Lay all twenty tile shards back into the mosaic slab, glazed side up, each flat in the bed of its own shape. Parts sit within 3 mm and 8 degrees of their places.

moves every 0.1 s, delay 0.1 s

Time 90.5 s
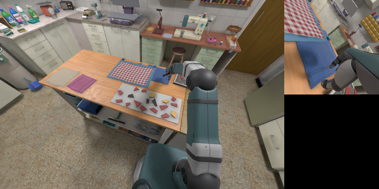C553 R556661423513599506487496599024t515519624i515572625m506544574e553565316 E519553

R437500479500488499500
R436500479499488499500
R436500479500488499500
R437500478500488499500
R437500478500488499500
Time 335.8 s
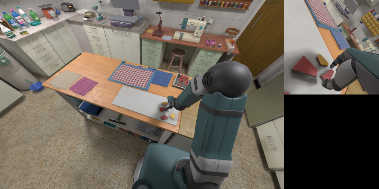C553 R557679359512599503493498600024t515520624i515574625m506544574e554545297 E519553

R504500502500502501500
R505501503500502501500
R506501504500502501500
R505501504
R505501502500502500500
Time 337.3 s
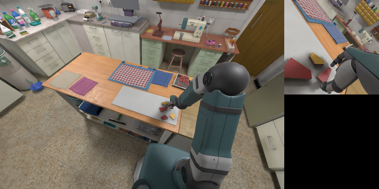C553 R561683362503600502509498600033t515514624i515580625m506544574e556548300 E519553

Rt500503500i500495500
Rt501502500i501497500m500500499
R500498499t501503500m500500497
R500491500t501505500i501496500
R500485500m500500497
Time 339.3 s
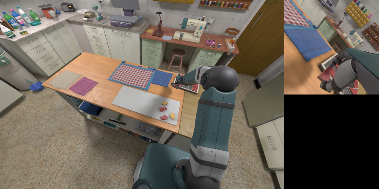C553 R579668408507599510514489598031t515515625i515578626m506544569e562557309 E519553

R523507556504501498500
R520511549504501499500
R516513541504501499500
R511514529503500499500
R507513517502500499500
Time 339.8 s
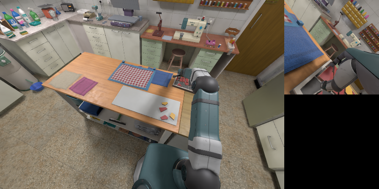C553 R589673434509599515515484598031t515515625i515578626m506544569e567580322 E519553

R504509508
hold
R500500500
hold
R500501500
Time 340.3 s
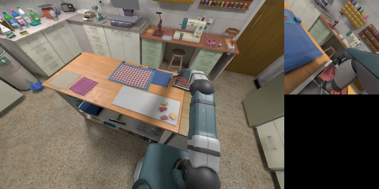C553 R591676437509598516515483597031t515515625i515578626m506544569e568588324 E519553

R499506500500499499500t500503500
R499511499i500497500
R499509499t500502500m500500501
R500504500
Ri500498499
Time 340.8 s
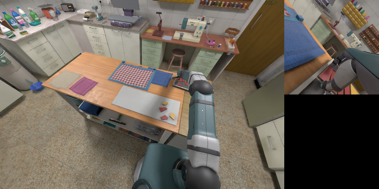C553 R591679437510598516514483598032t515514625i515578626m506544569e568589325 E519553

Rm500500501
Rt500502500
Rt500501500i500499501
R500499500t500499500i500501501m500500499
Rt500497500i500503500
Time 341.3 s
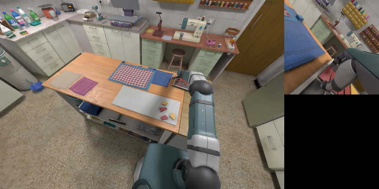C553 R591679437510598516514483597032t515514625i515578625m506544570e568590325 E519553

Rt500495500i500504500
Rt500497500i500505500m500500501
Rt500499500i500503500m500500503
Rm500500503
R500499500m500500503
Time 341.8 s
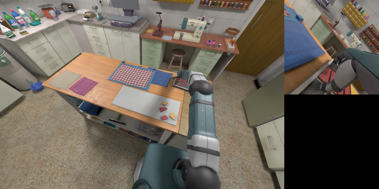C553 R591679437510598516514483597038t515510625i515584626m506544571e568590325 E519553

R500494500i500499500
R500488500
R500485499m500500501
R500486499
R500491500
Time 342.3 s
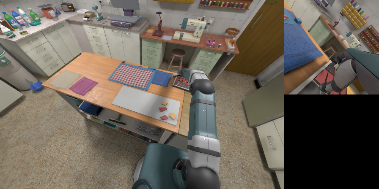C553 R591674437510598516514482597038t515510625i515583626m506544574e568587324 E519553

hold
hold
hold
R494498490499498499500t500505500i500496500
R488496479499496498500t500501500i500500499
R480495467498494497500t500504500i500497500m500500498
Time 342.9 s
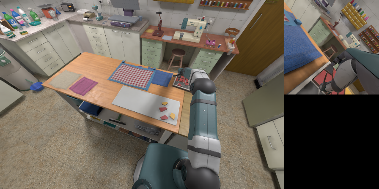C553 R589673436510598516513483598037t515511625i515582626m506544574e567583323 E519553

R475496457497493496500t500503500i500495500m499500500
R471497451497492495500t500504500i500495500m500500501
R469498448496491495500t500504500i500495500m500500501
R468499447496490495500t500504500
R468500446496490495500t500501500
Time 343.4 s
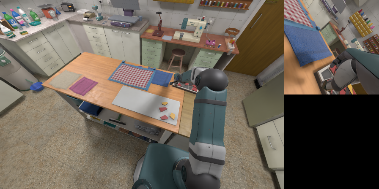C553 R576670413516598514498486599028t515516625i515576626m506544574e561563313 E519553

R467501446496489495500t500504499i500495499m500500498
R467502447496489495500t500502499i500497499m500500499
R467505447497489495500t500501500i499500500m500500501
R469509449497489495500i500502500m500500501
R473514456498490496500
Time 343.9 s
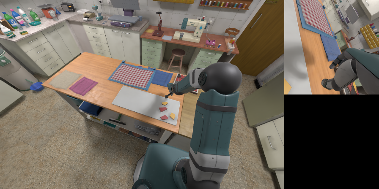C553 R559671384524596513477493597023t516520624i515572625m506543573e554548301 E519553

R478517465498491497500
R485518476498494498500
R491516486499496499500
R495510494
hold
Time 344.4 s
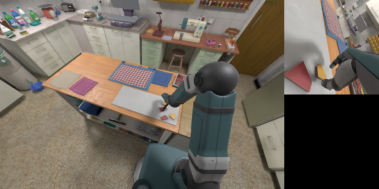C553 R550679367527595514464497593024t515520624i515574625m506543574e549548301 E519553

hold
hold
R500507500t500506500i500497501
R500514499
R500511499t500505500i500496500
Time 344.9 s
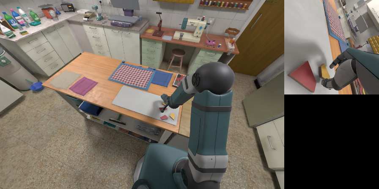C553 R549682367527595514463497593020t515523625i515573626m506543574e549549302 E519553

Rt500505500i500494500
Ri500494500
Rt500505500i500494500
Rt500502500
Rt500504499i500495499m500500499
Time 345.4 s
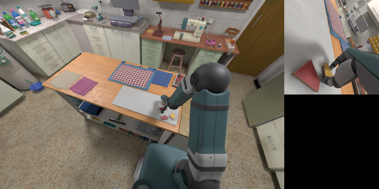C553 R549684366527595514463497593012t515527625i515566626m506543574e549551304 E519553

Rm500500497
R501501501500501500500t501506499i501494499
R501500501499505504500m500500497
R501500501497511508500m500500497
R502500501496517513500
R503500500497522517500
R504500499498524518500
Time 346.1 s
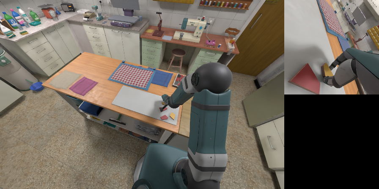C553 R549684367517598507478497598011t515528625i516565626m506544569e550550304 E519553

R504500499500525519500
R503500499502525519500
R503501498503525519500
R503501497505525519500
R503501497508524520500
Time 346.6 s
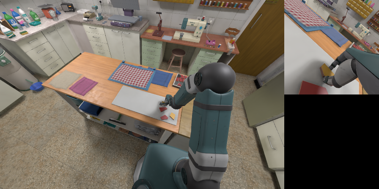C553 R550684366485599508526497597011t515528625i516565626m506544569e552551304 E519553

R503502497510523520500
R502502496512521520500
R502503495513518518500
R502503496514515517500
R501503498512511513500
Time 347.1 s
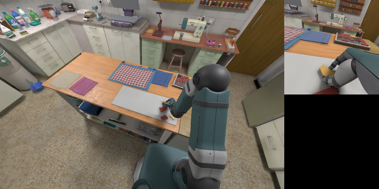C553 R550684365459584537563497577010t515529625i516565626m506544569e554556309 E519553

R501502498509507509500
R501501499505504505500
hold
hold
hold
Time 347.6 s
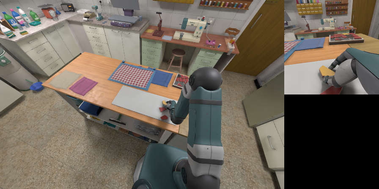C553 R550684365453571553573497568010t516529625i516565626m506544569e555562314 E519553

Rt500502499i500497499
Rt499500500i500500501
Rt500498500i500502500
Rt500496500i500504500
Rt500489500i500510499m500500501
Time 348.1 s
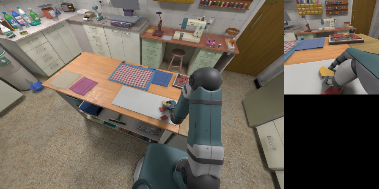C553 R550684365453571553573497568012t515528625i516566627m506543569e555562314 E519553

Rt500480500i500519499m500500502
Rm500499503
Rt500486499m500500504
Rt499492499
Rt499498499i499500500m500501502
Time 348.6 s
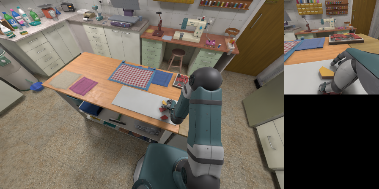C553 R550684365453571553573497568043t516506624i516585625m506543573e555562314 E519553

R500495501498498498500t500502500
R499486502494495494500
R498483503488488486500t500503500
R498488505482479477500t500502500
R497494506481471471500
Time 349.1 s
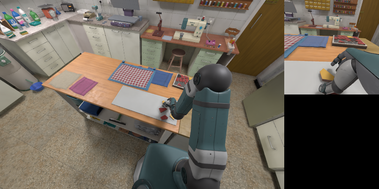C553 R549680366460583537563496578042t515508624i515585625m506544574e554554307 E519553

R496497506484466470500
R495499504488463470500
R495500502493461470500
R495501501498461470500
R495501500503461471500
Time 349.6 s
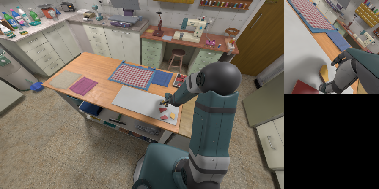C553 R549680366503600503499497600041t515508624i515585625m506544574e551547300 E519553

R495502499508463471500
R496503497511466472500
R496503496512473476500
R498503497511481482500
R499502498508489489500
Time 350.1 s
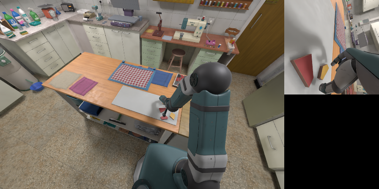C553 R549680366541585533441498581041t515508624i515585625m506544574e548549302 E519553

hold
R500500499501499499500
hold
hold
R499508504t500505500i501495500
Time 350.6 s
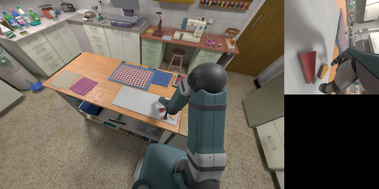C553 R549680366545580540435498576041t515508624i515585625m506544574e547551304 E519553

R497514506499500501500
R498511504t500505500i500495500
Rt500504500i500495500
R500500499t500503500i500495500
R500500500t500503500i500495500
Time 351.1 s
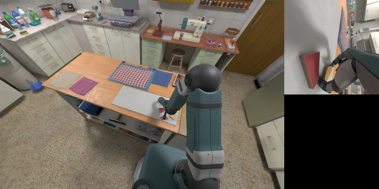C553 R548684368544581539435498576031t515514624i515578625m506544574e547554307 E519553

Rt500500501i500499500
R500500500499501501500t500503500i500497500m500500499
R501499500497504504500m500500497
R501499502494509509500t500505499i500496499
R502499503491514514500i500495499m500500497
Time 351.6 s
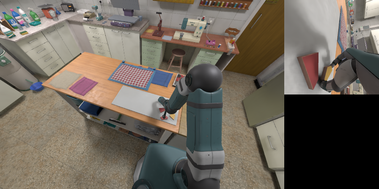C553 R548684368542584535439498579030t515515624i515576626m506544572e547554307 E519553

R502498503490518517500t501505500m500500497
R502498502491521518500t502505500
R503499502492523519500
R504499502494525519500
R504499501496525519500
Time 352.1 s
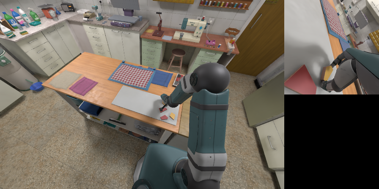C553 R548684368520598508474498596030t515515624i515576625m506544569e549551304 E519553

R503500500498525518500
R503500499500525518500
R504500499501525518500
R504501498503525518500
R503501497505523518500
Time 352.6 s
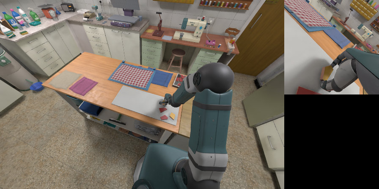C553 R549684368487599505521498598029t515515624i515576625m506544569e551551304 E519553

R503501497506521517500
R503501498506517514500
R502500498505512510500
R501495499503506506500
R500489500501502502500
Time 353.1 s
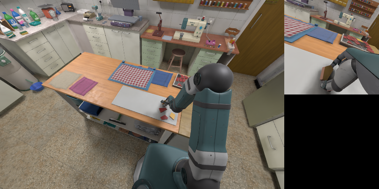C553 R549684367467592522551498586029t515515624i515576625m506544569e553553306 E519553

R500486500
R500487499
R500493499
hold
Rt499504500i501496500
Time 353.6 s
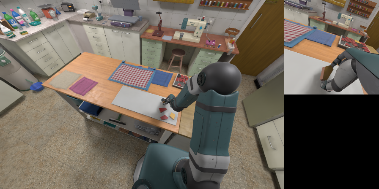C553 R549678367466591522552498585029t515515624i515576625m506544569e553549301 E519553

hold
R501498501
R506491504500501499500
R514484508
R527480515500503497500
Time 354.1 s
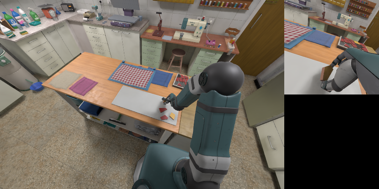C553 R551676368467592523552498585030t514515625i515576625m506544569e553548300 E519553

R539480522499504496500
R547485528499504495500
R552491530499504494500
R555496531499504494500t501505499
R556498531499503494500
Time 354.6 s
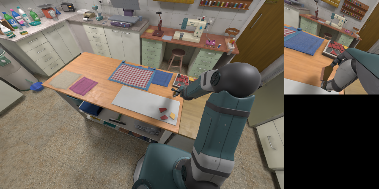C553 R571668381475594523557495582030t514515625i515576625m506544569e561546298 E519553

R556499531499502494500
R556501531500502494500
R555504530500502494500
R553507529499501494500
R547510526499501495500
